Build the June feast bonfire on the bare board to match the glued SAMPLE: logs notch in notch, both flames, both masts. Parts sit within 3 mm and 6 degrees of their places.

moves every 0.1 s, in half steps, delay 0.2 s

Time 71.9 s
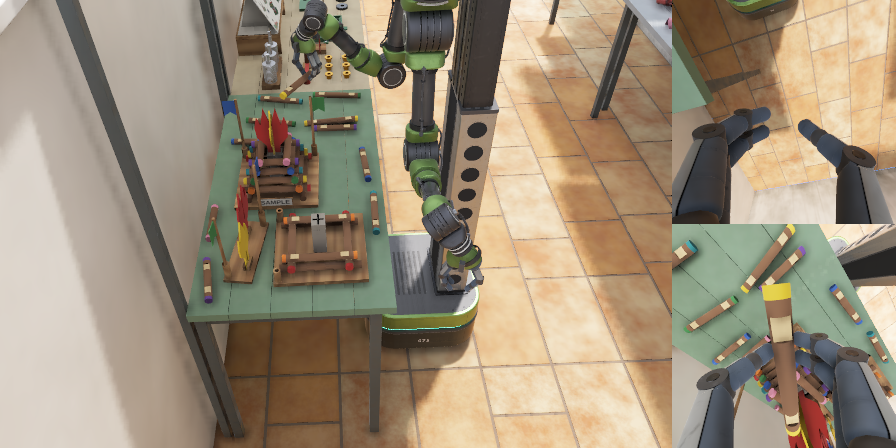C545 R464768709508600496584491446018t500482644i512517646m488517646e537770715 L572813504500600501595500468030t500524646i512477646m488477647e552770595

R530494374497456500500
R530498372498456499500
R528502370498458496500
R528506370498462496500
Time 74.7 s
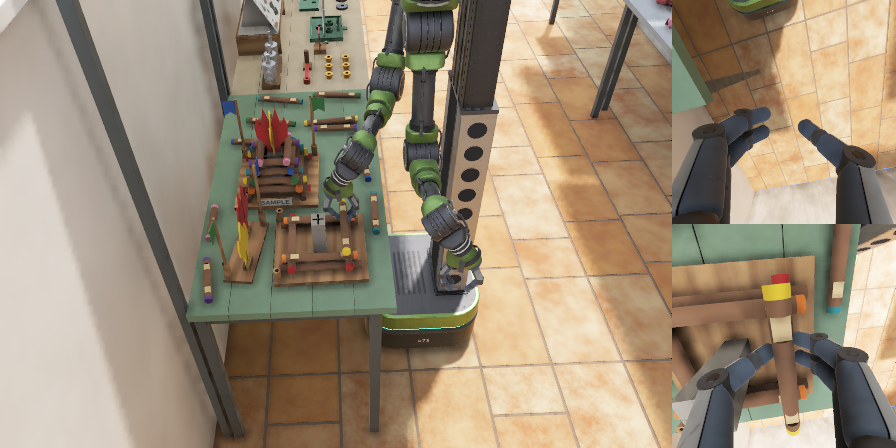C545 R493817579511599501599489504018t500482644i512517646m488517646e531751662 L572813504500600501595500468030t500524646i512477646m488477647e552770595

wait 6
R502498504
hold
hold
Rt500520492i500482492m500482493
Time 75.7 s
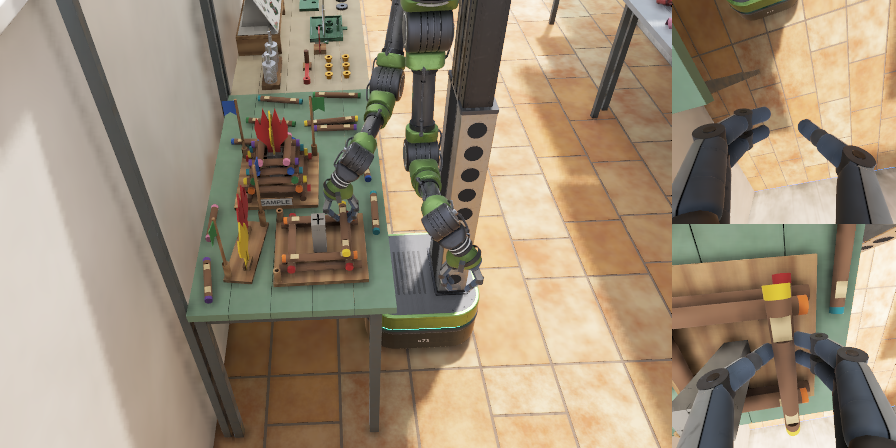C545 R493818579510599501599489504018t500482644i512517646m488517646e531751662 L572813504500600501595500468030t500524646i512477646m488477647e552770595

R500498503
hold
hold
R500506503497502500500
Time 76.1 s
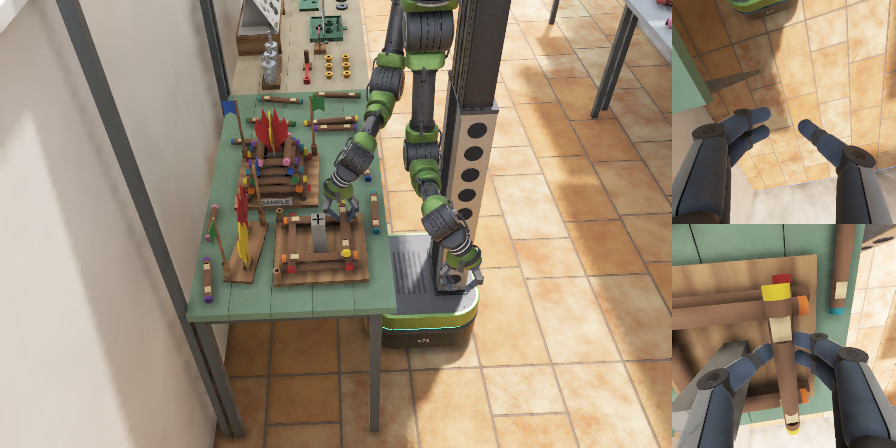C545 R493818580510599501599489504018t500482644i512517646m488517646e531751662 L572813504500600501595500468030t500524646i512477646m488477647e552770595

R499516502496502499500
R498522503496502499500
R499522502496502499500t500515495i500487495m500486495 L499498502
R500520503t500505499i500495499m500495499 L484494501
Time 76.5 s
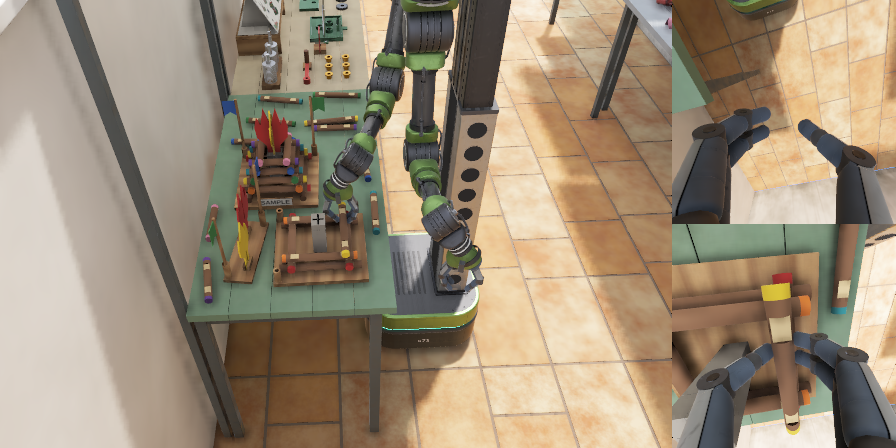C545 R493820580511599500599489503018t500482644i512517646m488517646e531751662 L572813504500600501595500468030t500524646i512477646m488477647e552770595

R502516501t500499500i500501500m500501500 L466490503
Rt500498500i500502500m500502500 L440482504
R502500501t500497500i500503500m500503500 L417478507
R500484503 L396470512499496502500
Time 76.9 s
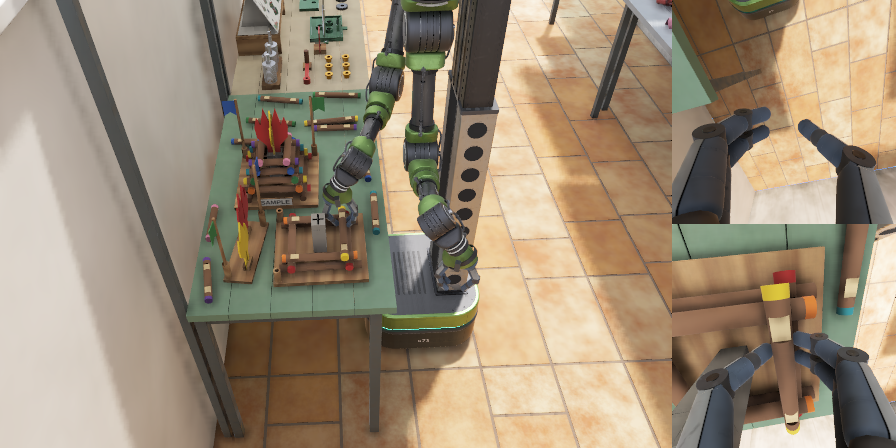C545 R492824580511599498599489503021t500480645i512518646m488518647e530751662 L568812504500600500595500468030t500524646i512477646m488477647e552770595

R500466503i500502500m500502500 L382466517499492502500
R500436503i500502500m500503500 L375464524500486500500
R499408504t500499500i500503500 L373464530499486502500
R497384508500504500500 L375464538492492504500
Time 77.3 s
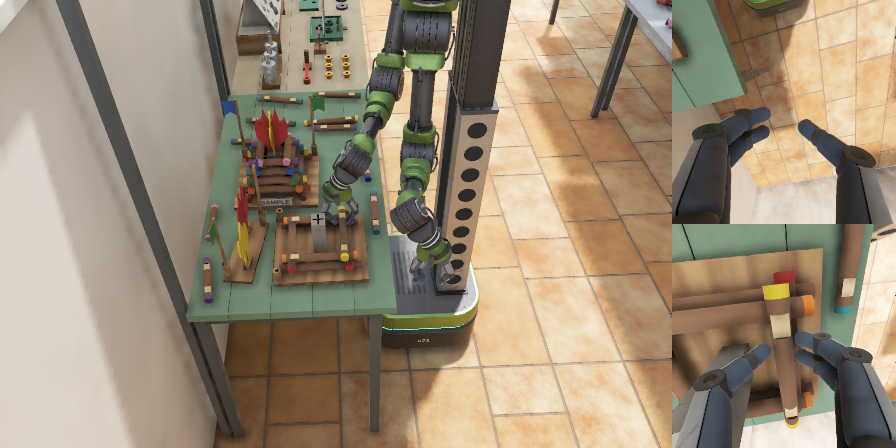C545 R492820580511599498599489503026t500477645i512520646m488521647e531751663 L550807506500600500596500470030t500524646i512477646m488477647e550770595

R491372513500508500500t500499500 L377462545483500507500
R483366520500512500500 L380462555475506511500
R478366528500516500500 L386462561471510516500
R469370537502518501500 L388462568469510522500
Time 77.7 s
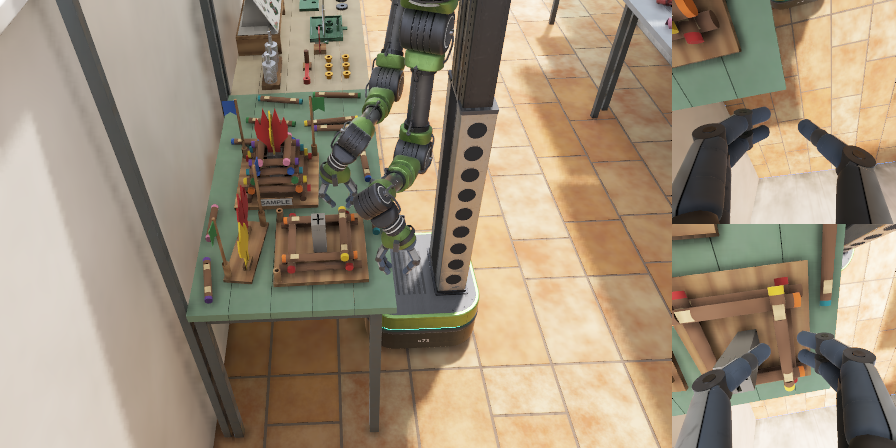C545 R490798581511599497599489499029t500476645i512523646m488523647e530752664 L524800513498600491596500474030t500524646i512477646m488477647e547770597

R460376545503520500500 L391462570470510525500
R451386556503520500500 L395462575471508531500
R441398569500522500500 L399462580476504534500
R435414584499520502500 L403464585481502540500
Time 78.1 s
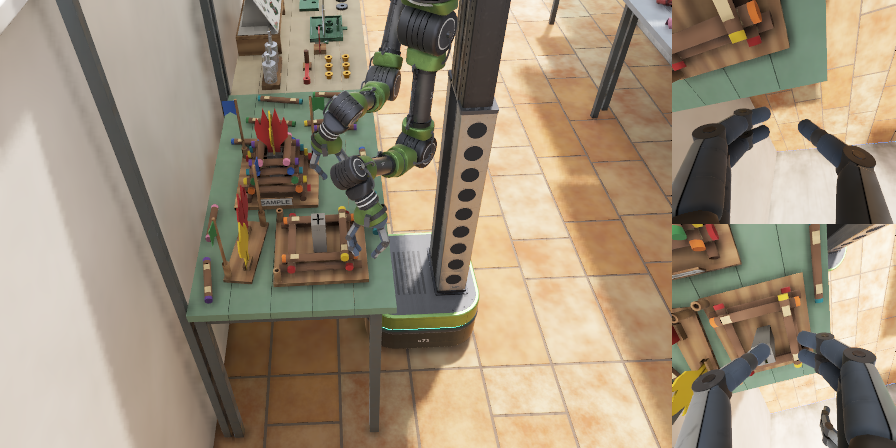C545 R485778587510599496599490489030t500476645i512523646m488523647e528751663 L506794523486596475595506468030t500524646i512477646m488477647e549771604

R433428595497520505500 L406464590486500547500
R432446606494518508500 L411464594492496553500
R433462615492518511500 L416462597498492558500
R437478620494518513500 L421462601511484564500
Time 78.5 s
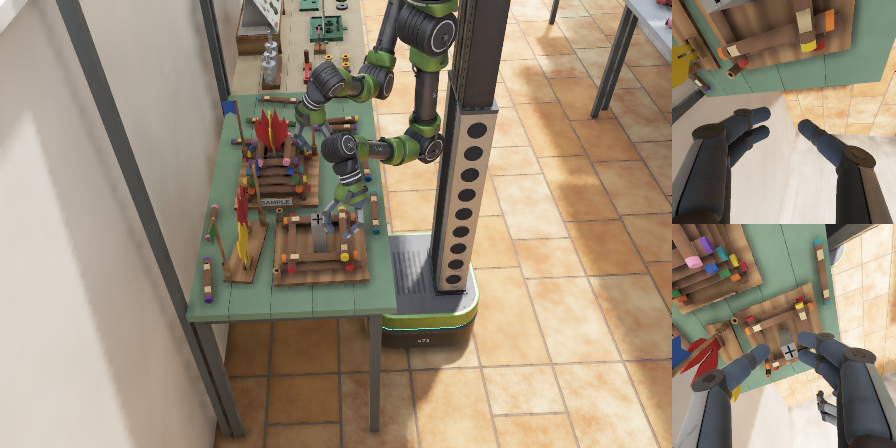C545 R473763601508599493597491477030t500476645i512523646m488523647e521750665 L488788537464586464591524466030t500524646i512477646m488477647e556771610

R440490622496520512500 L424462603524478566500
R445502625497524510500 L433466602537472565500
R451512627498526506500 L439468596548470561500
R459520630499528504500 L448470591558466556500
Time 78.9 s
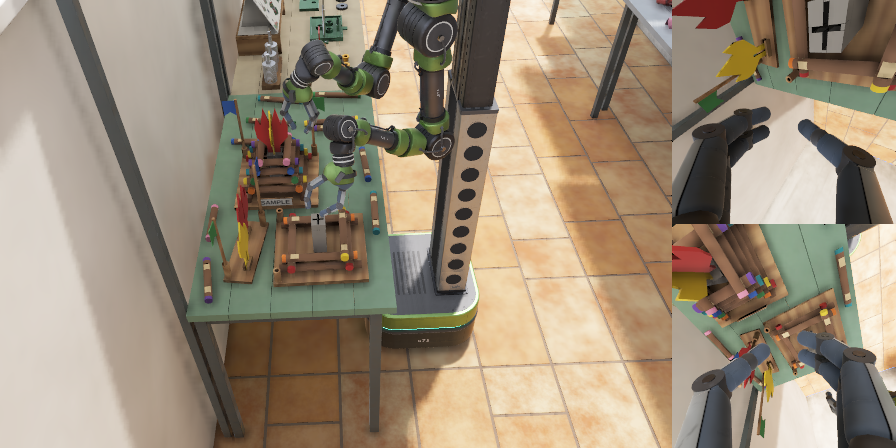C545 R461759622500599489594496466030t500476645i512523646m488523647e519756675 L473781555438570463579558478030t500524646i512477646m488477647e564770612

R466526631502528501500 L453470587566464549500
R472532632503530500500 L458472583571464541500
R477536633501532498500 L462474581574466533500
R482538632501532498500 L465474581579468524500
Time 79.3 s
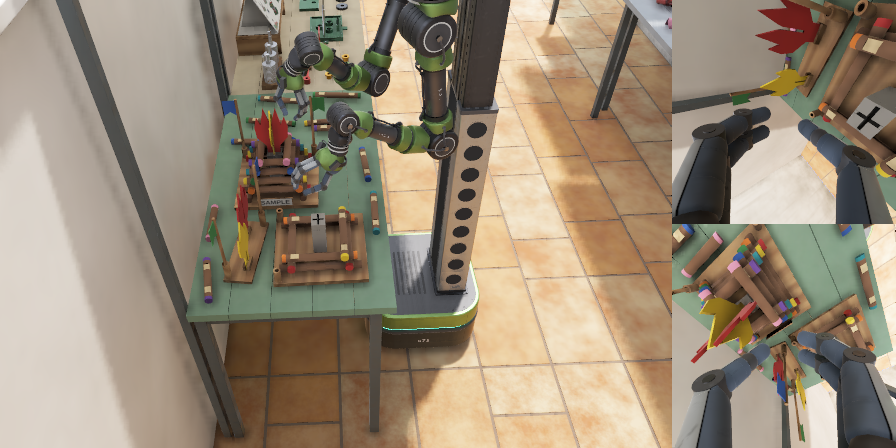C545 R453763645496599488587498450030t500476645i512523646m488523647e519761687 L463776571425559470556581517030t500524646i512477646m488477647e567769613

R488538631502532497500 L465472581582468516500
R492540632502534494500 L466470586583470505500
R497542633502534494500 L464468592582474495500
R502542632503536492500 L463466604580480484500
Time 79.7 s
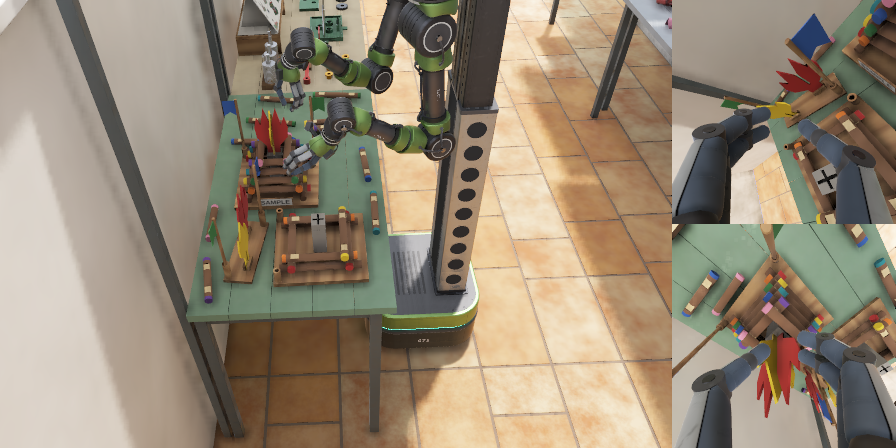C545 R449771671496599490574496432030t500476645i512523646m488523647e523766701 L456771587422560483535565568030t500524646i512477646m488477647e563770611

R505542631501536491500 L462464613575486474500
R511542630503536490500 L463462621565490468500
R515544631501536488500 L465462625554494462500
R521546630500536490500 L470462628541498463500
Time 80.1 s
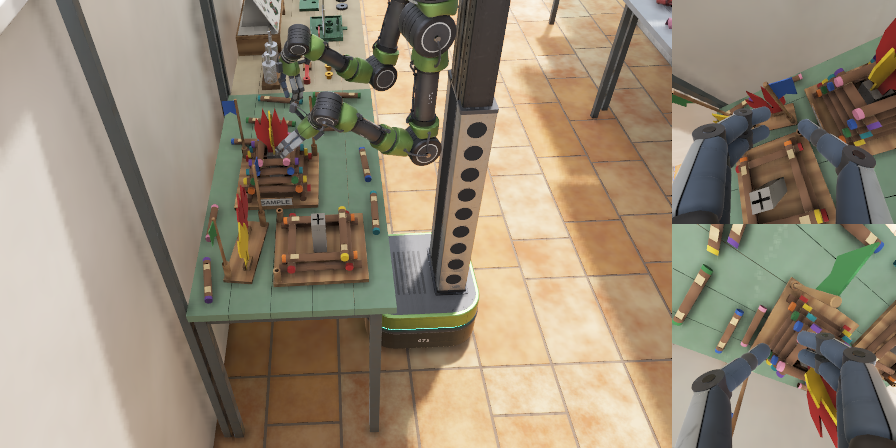C545 R450779694499600490557493418030t500476645i512523646m488523647e528768710 L449766607432573505532524592030t500524646i512477646m488477647e550771606

R526548629501534491500 L473462631529502462500
R531548625502532494500 L478464631520502465500
R534548625502530497500 L481464634512502466500
R538548623502528501500 L485466634505502469500
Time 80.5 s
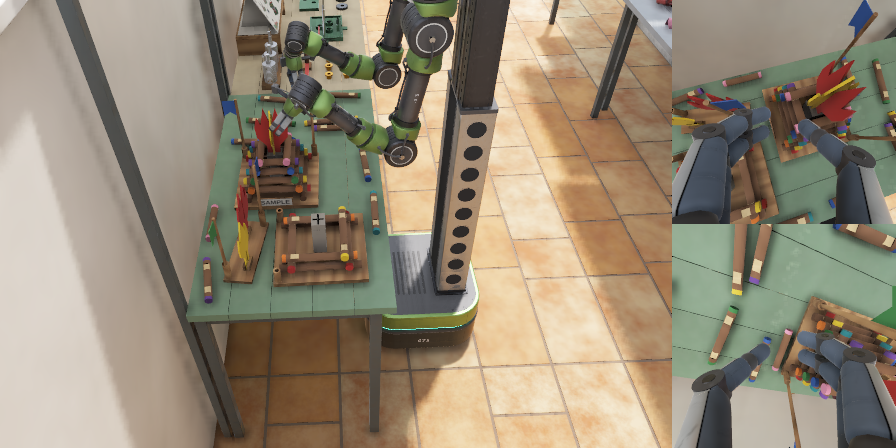C545 R453786714503599490540490409030t500476645i512523646m488523647e533769714 L445761627448583519534499594030t500524646i512477646m488477647e537770605

R544548622502526501500 L490468635498500472500
R547550620502526501500 L495472634494498474500
R550550619503526500500 L501476636490498476500
R553552616503524500500 L509482636487498476500
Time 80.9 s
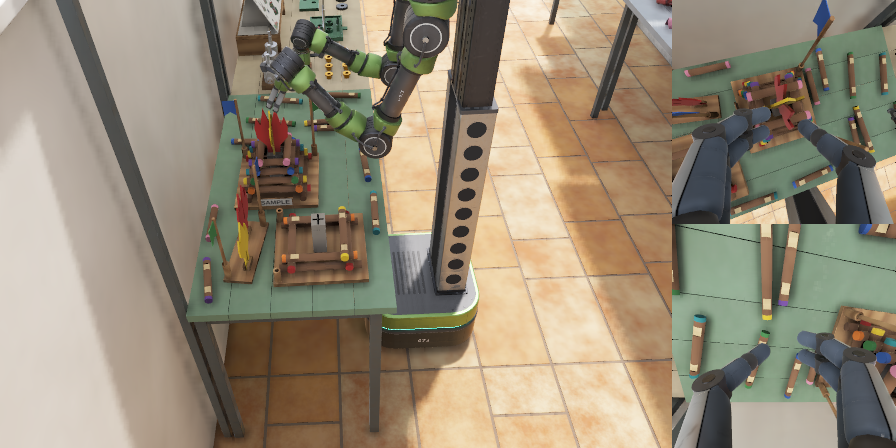C545 R460796739502599490522490403030t500476645i512523646m488523647e543771718 L442755654466592520532491594030t500524646i512477646m488477647e517764614

R557552614503524500500 L516488636485498477500
R562552610500522500500 L521494635482496480500
R567552606502522501500 L529500636479494481500
R576554600503520500500 L537510632476494483500
